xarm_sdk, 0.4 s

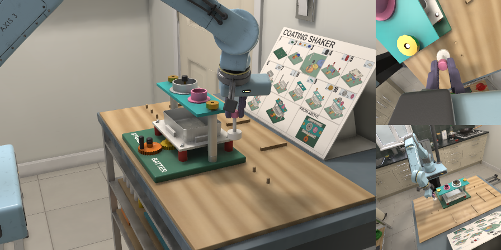R 639 -109 1032, 10 28 -96, 94 -34 0, 16. Camera 201 -891 1367, 36 85 -38, 92 -40 -2
arm.set_servo_cartesian([639.2, -109.3, 1031.6, 179.9, -17.2, 70.3])
arm.set_gripper_position(191)

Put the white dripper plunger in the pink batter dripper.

arm.set_servo_cartesian([632.0, -76.0, 1116.1, 180.1, -17.2, 70.3])
arm.set_gripper_position(0)
